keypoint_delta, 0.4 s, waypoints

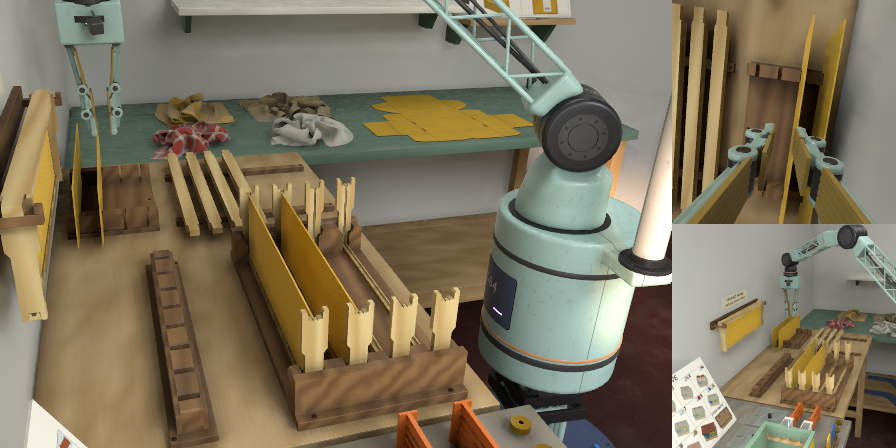R -463 415 1339, 2 100 -1, -95 1 -31, 24. Base. Camera 621, 2 42 91, 100 -4 0

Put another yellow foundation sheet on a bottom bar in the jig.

R468524529494501502494500503 B500500500
